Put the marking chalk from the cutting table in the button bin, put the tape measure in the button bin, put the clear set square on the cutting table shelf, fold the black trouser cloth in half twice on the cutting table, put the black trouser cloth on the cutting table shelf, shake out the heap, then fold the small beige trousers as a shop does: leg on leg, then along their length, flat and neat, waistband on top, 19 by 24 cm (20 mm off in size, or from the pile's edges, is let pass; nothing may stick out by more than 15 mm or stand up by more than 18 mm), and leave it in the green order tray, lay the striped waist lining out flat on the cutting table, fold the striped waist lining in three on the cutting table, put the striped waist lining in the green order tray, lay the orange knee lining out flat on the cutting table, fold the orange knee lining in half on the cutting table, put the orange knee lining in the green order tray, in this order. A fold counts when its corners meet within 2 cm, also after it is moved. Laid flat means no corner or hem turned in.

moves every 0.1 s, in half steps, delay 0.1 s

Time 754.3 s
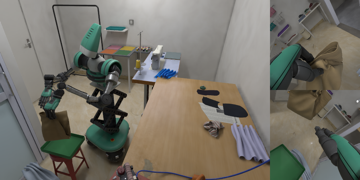C530 R320701538501600492502492400030t555604574i527643597m505653602r482645598l460623585e306690641 L355680470494599488540513591006t522468626i519444627m505450626r488455620l472451609e436681521

R500540502e493550493 L500538500500500498500e489554493
R500540502e491550493 L500540500e489556493
R500540500e491550493 L500540500e487558493
R500542500e491552493 L500540500e487560493
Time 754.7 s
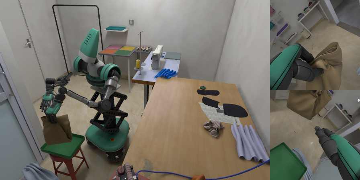C530 R320710538501600492502492400030t555604574i527643597m505653602r482645598l460623585e305701640 L355689470495599488540513591006t522468626i519444627m505450626r488455620l472451609e434693520

R500542500e491552491 L500538502e487560493
R500540502e491552491 L502536502e487558491
R500536502e491552489 L502534502e485556492
R502534502e489550487 L502532500e483558492
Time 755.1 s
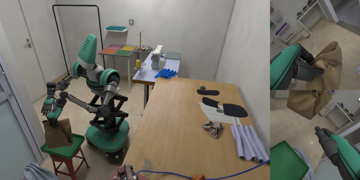C530 R320719538501600492502492400030t555604574i527643597m505653602r482645598l460623585e303712638 L355698470495599488540513591006t522468626i519444627m505450626r488455620l472451609e431706518

R502526500e486548483 L500524502498500500500e479556490
R500512500498500502500e488538483 L500510502e477542492
R500500502 L502498504e484520498
L502492504500500502500
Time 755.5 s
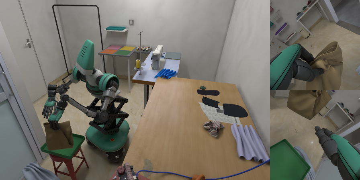C530 R320723538500600492502492400030t555604574i527643597m505653602r482645598l460623585e300722635 L355702470495599487540514591006t522468626i519444627m505450626r488455620l472451609e427717516

hold
hold
hold
hold
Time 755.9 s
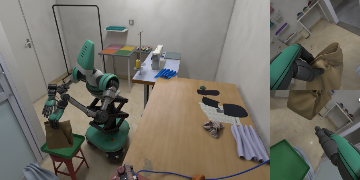C530 R320723538500600491502491400030t555604574i527643597m505653602r482645598l460623585e300722635 L356701471494599487540514591006t522468626i519444627m505450626r488455620l472451609e426718517

hold
hold
hold
hold
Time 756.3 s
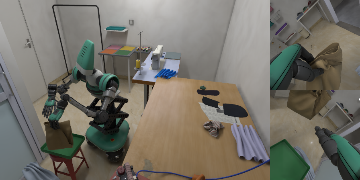C530 R320723538500600492502492400030t555604574i527643597m505653602r482645598l460623585e300722635 L356702471494599487540514591006t522468626i519444627m505450626r488455620l472451609e426718517

hold
hold
hold
hold
